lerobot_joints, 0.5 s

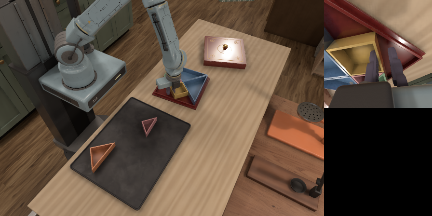R joints -45 44 -31 117 36 36 11, 481 168 35, 0 0 -100, -64 -77 0, 17. Torso joints 532. Base. Camera 818 -542 881, -30 55 -78, 87 50 1
{"j1.pos": -44.9, "j2.pos": 44.4, "j3.pos": -31.2, "j4.pos": 116.9, "j5.pos": 35.9, "j6.pos": 35.9, "j7.pos": 11.1, "grip.pos": 24, "t1.pos": 531.6, "forward.pos": 0.0, "left.pos": 0.0, "turn_left.pos": 0.0}

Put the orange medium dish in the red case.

{"j1.pos": -43.5, "j2.pos": 37.7, "j3.pos": -35.0, "j4.pos": 120.7, "j5.pos": 30.1, "j6.pos": 38.7, "j7.pos": 9.6, "grip.pos": 24, "t1.pos": 531.6, "forward.pos": 0.0, "left.pos": 0.0, "turn_left.pos": 0.0}
